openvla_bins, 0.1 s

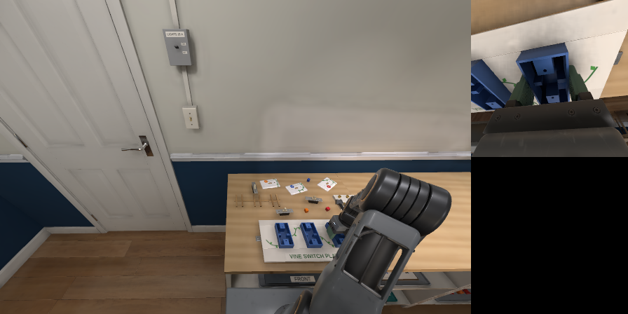R 454 341 697, -1 80 60, 100 0 0, 57. Base. Camera 731, 0 -80 -60

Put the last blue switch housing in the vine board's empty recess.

128 128 128 128 128 128 199 128 128 128
